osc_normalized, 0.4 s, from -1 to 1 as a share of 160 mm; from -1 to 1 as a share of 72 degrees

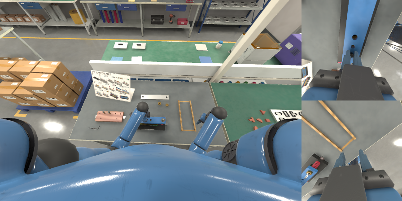R 318 -382 180, 0 0 -100, -57 -82 0, 45. L 382 53 122, 0 0 -100, -100 3 0, 12. Base. Head 0 60. Camera 97 0 928, 50 0 -87, 0 -100 0

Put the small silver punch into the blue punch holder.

[0.000, 0.000, 0.000, 0.000, 0.000, 0.000, 0.05, 0.002, -0.001, -0.028, 0.000, 0.000, 0.000, 1.00, 0.000, 0.000, 0.000, 0.000, 0.000]
